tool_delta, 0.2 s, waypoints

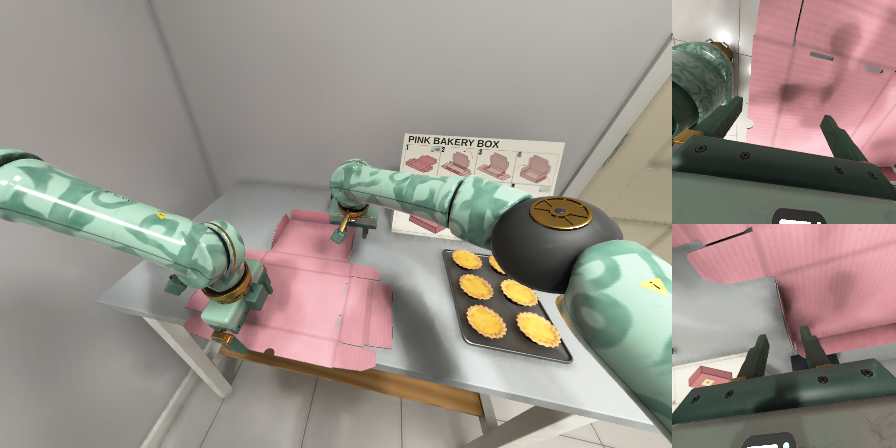R 51 387 469, 9 92 39, -98 0 21, 44. L -162 416 243, 4 99 15, 21 -15 97, 108. Base. Head 12 37. Camera 457, 0 61 79, 100 0 0

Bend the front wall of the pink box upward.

R499501504500499500500 L500500500500500500500 B500500500
